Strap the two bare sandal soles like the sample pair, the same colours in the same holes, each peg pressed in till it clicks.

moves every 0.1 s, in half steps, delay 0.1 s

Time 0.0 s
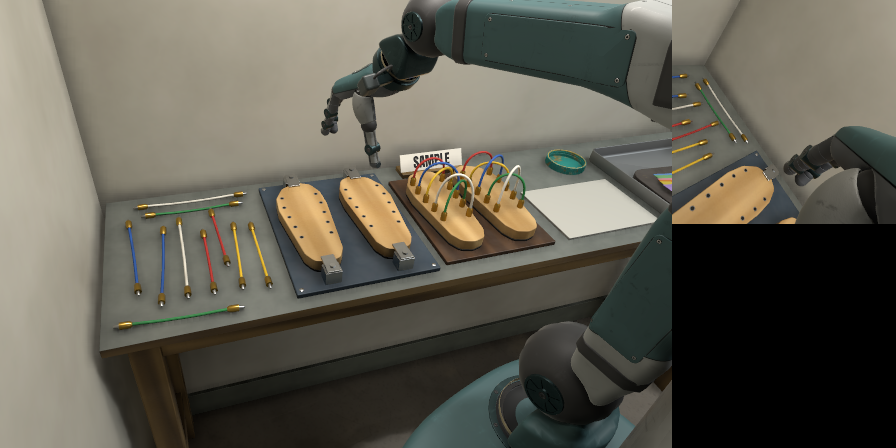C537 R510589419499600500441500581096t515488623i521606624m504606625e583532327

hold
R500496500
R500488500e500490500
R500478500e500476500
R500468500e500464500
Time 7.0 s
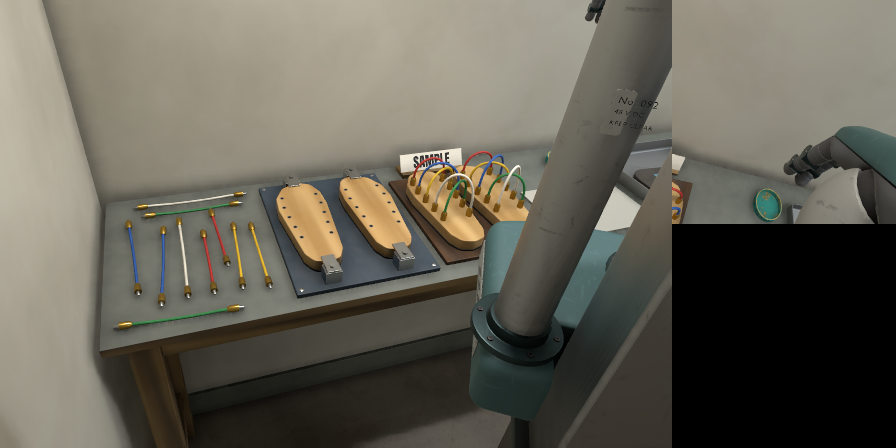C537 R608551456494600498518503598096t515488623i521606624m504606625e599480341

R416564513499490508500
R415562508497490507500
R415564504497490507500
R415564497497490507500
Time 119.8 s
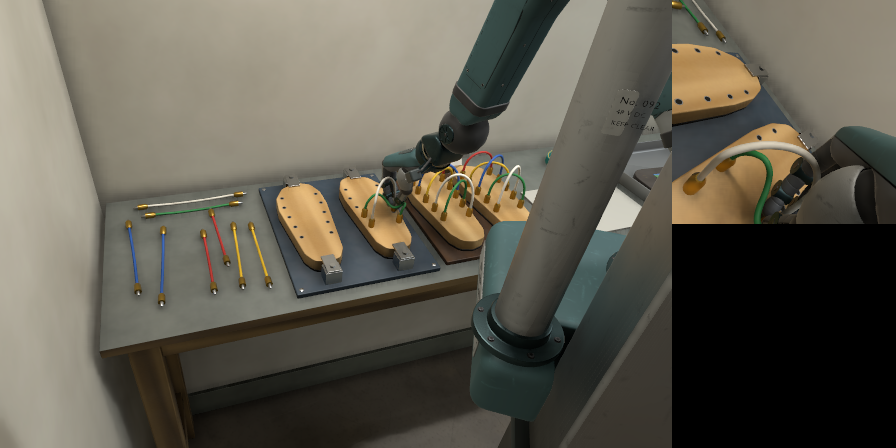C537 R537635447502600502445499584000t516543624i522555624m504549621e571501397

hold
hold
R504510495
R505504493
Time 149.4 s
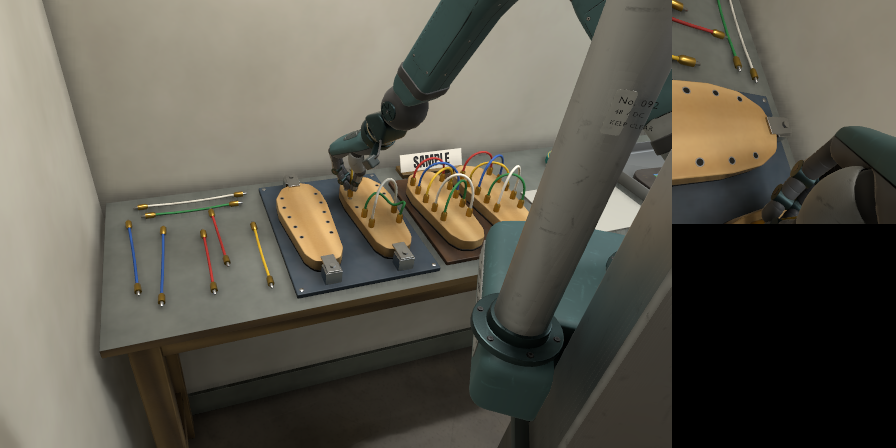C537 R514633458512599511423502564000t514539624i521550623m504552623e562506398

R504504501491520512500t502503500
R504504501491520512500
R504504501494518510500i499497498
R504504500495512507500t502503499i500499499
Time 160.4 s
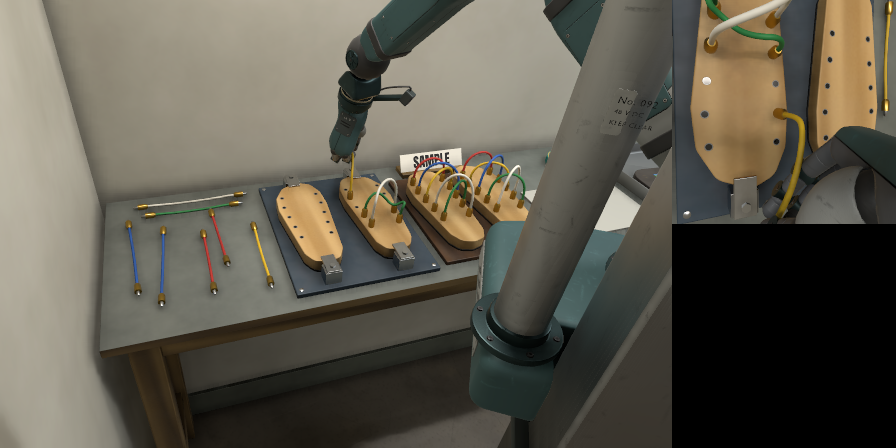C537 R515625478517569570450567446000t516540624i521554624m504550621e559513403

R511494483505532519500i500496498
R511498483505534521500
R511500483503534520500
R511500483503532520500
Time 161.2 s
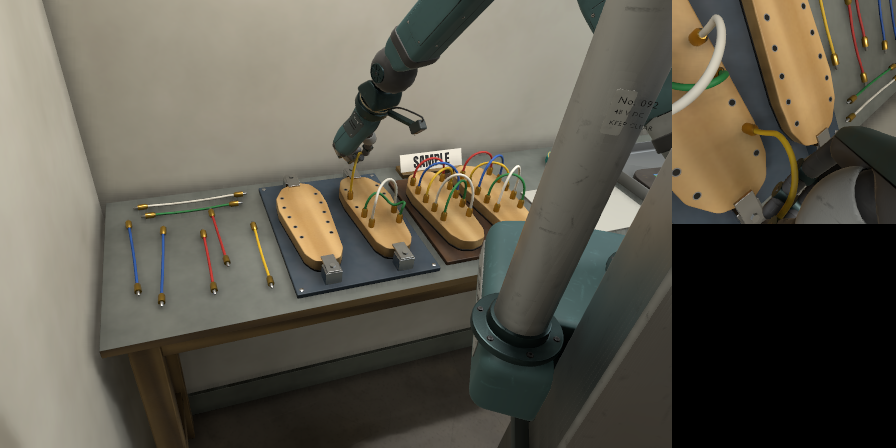C537 R520623471528572563415549481000t516539624i521553624m504550621e564505398

R512500481501530524500
R512500481501530526500
R512502479503528527500
R513502477503526527500
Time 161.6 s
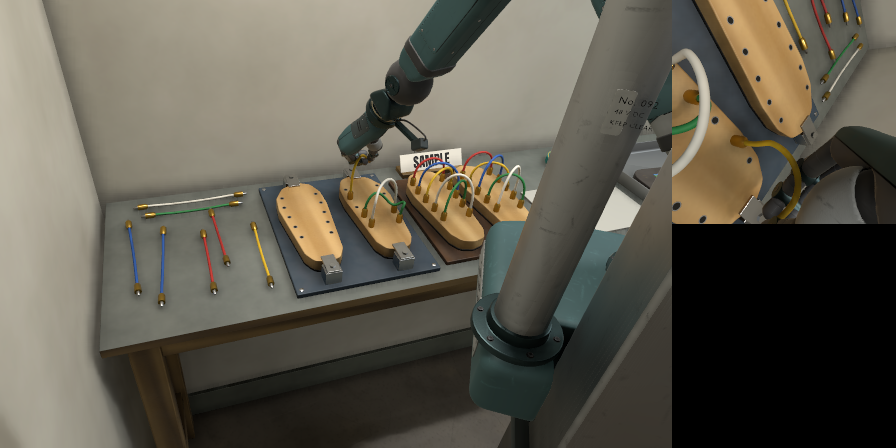C537 R523623467528576558406534502000t516539624i521553624m504550621e566502395

R514502475502526529500
R513502473502526529500
R513504473504524529500
R513504473503522531500
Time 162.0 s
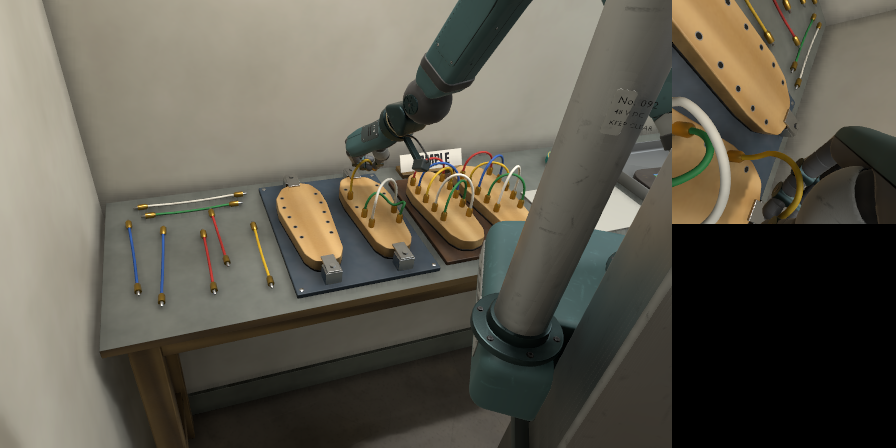C537 R525624462523581554403514521000t516539624i521553624m504550621e568500393

R514504473501522530500
R514504475499522532500
R513504477499522532500
R512504481497522531500
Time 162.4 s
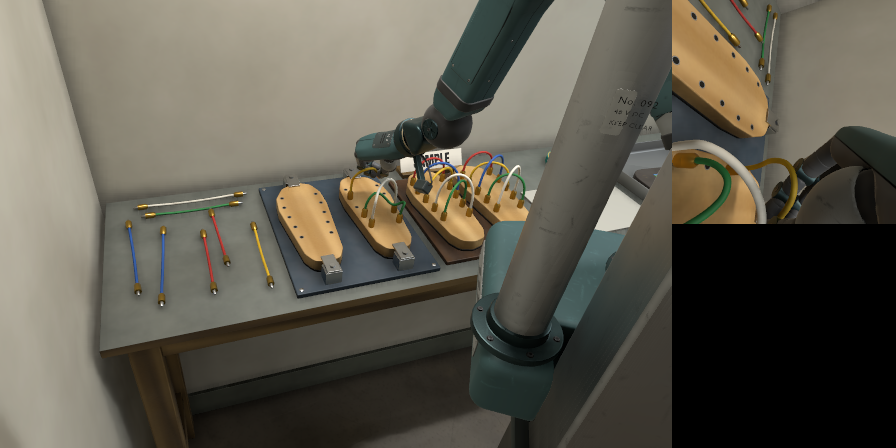C537 R527625457514584552407492536000t516539624i521553624m504550621e568500393

R512504485493522529500
R510504491489524528500
R508504497486524527500
R509506499484524526500
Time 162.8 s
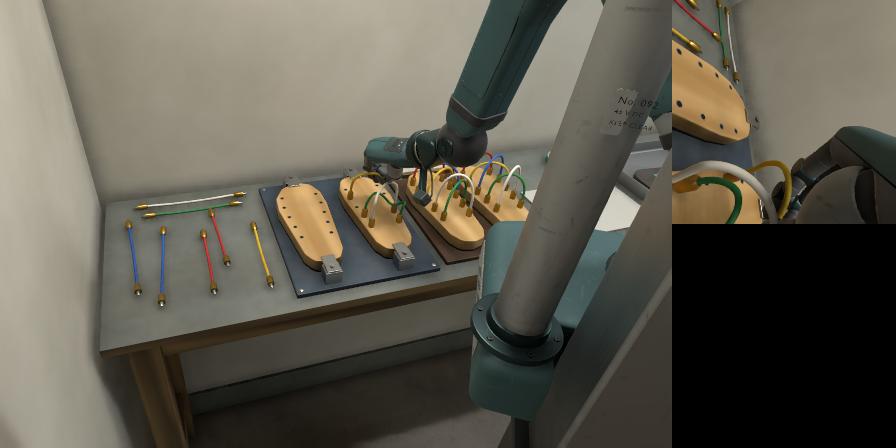C537 R529626453503588547418475552000t516539624i521553624m504550621e568501395

R508506501484524526500
R508506501484524526500
R507506503484524526500
R506512502484522524500
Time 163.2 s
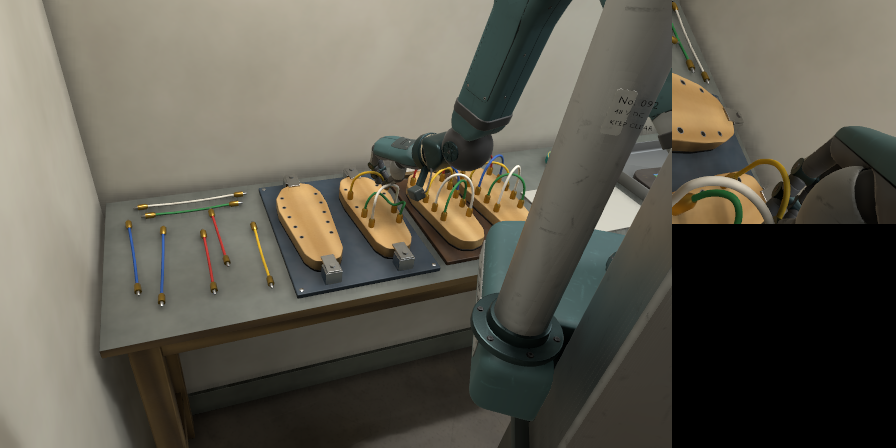C537 R530627453493593536434469568000t516539624i521553624m504550621e569501396

R506520502487520523500
R504520501492514516500
hold
hold
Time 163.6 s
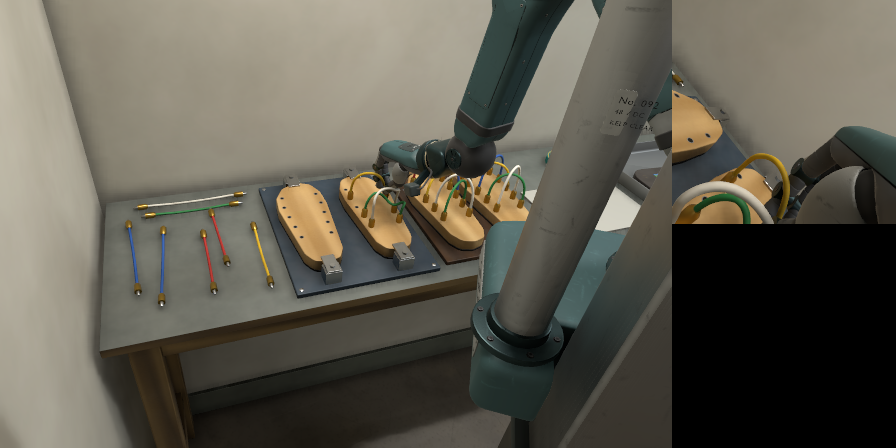C537 R531630453483594529449467580000t516539624i521553624m504550621e568504399

R499504502498500499500
R500504506490500492500
R500502511480498484500
R499498513476498480500
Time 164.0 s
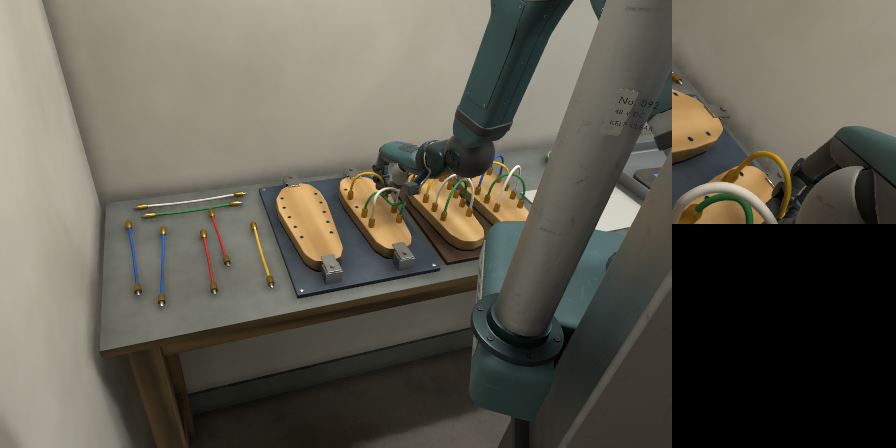C537 R531631453485595525450470581000t516539624i521553624m504550621e569504399

R499498513476498480500
R501498509483498487500
hold
hold
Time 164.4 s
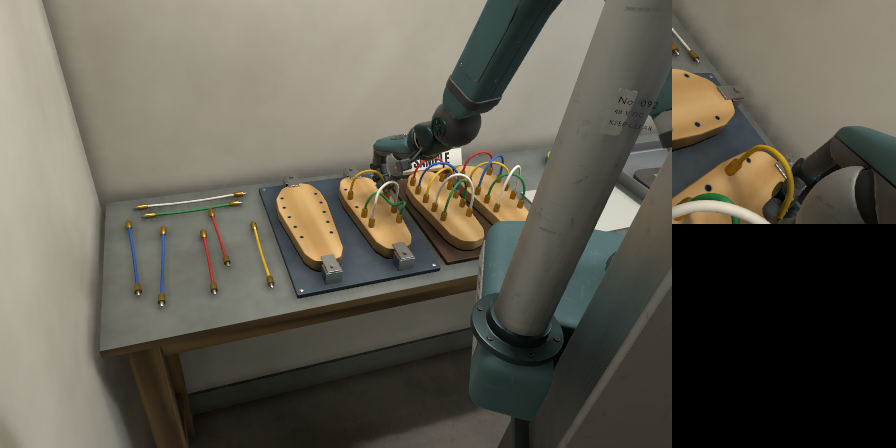C537 R531631455497599510446490584000t516539624i521553624m504550621e571501397

hold
hold
R500502500
R500506500
R500508500
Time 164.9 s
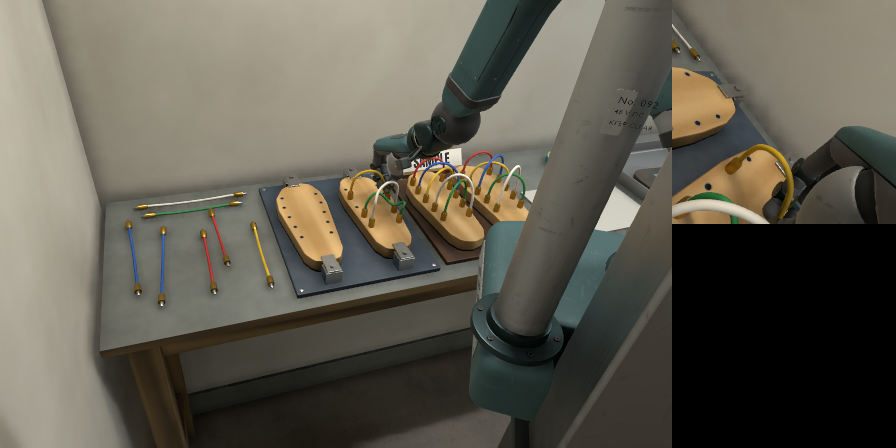C537 R531631455497599510446490584000t516539624i521553624m504550621e571501397

R500510500
R500510500
R500510500
R504508500498500499500
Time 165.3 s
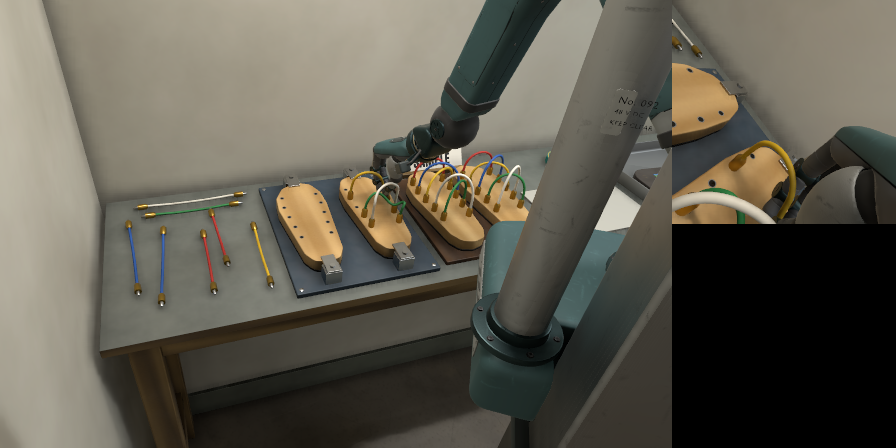C537 R531633455497599510446490584000t516539624i521553624m504550621e570502398

R511508500498502499500
R515506501497502497500
R516506502495502496500m501499501
R511504504491502495500t500502500
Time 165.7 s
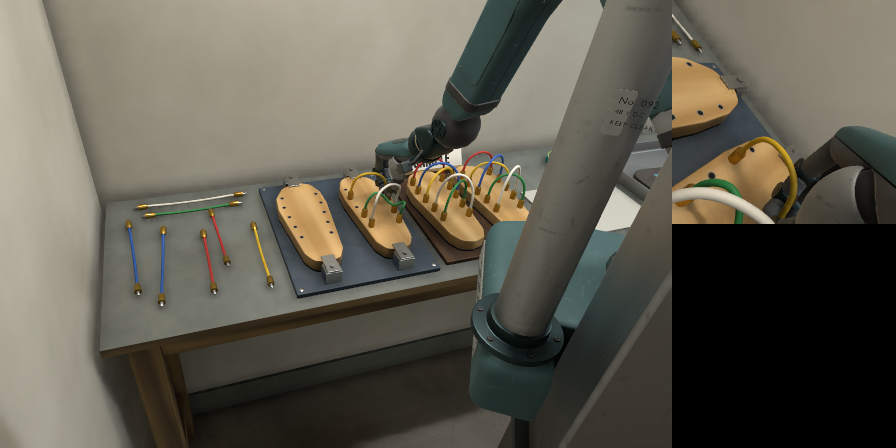C537 R533633455498600508447493584000t516540624i521552623m504550621e570502398

R507502503488500491500t499503500
R506502502t499504500m500500501
Rt498504499i500497500m499501501
Rt498504498i499497500m499501500
